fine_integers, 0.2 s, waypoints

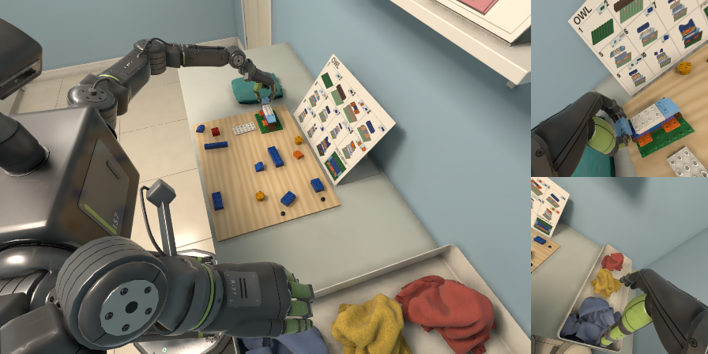R 370 -261 414, 0 0 -100, 100 0 0, 96, tips 15 -12 123, 21 106 124, 4 106 125, -13 107 122, -28 104 102. L 511 595 102, 0 -1 -100, -99 -11 0, 26, tips 14 -24 124, 25 -64 125, 6 -65 125, -10 -42 56, -22 -42 51. Base. Camera 377 -349 820, 7 59 -80, 99 -16 -3
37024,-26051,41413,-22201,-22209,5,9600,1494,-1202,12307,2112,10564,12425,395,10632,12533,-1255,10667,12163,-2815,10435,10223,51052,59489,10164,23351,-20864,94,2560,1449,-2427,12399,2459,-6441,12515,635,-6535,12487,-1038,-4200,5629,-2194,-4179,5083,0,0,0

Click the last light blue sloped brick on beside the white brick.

37040,-26039,41411,-22199,-22208,5,9600,1492,-1200,12307,2113,10562,12425,393,10631,12533,-1256,10666,12164,-2816,10434,10224,51089,59283,9196,23477,-20543,58,1083,1821,-5618,11241,2171,-4838,11936,531,-5135,11894,-1012,-4180,5640,-2152,-4182,5062,1,-6,-1
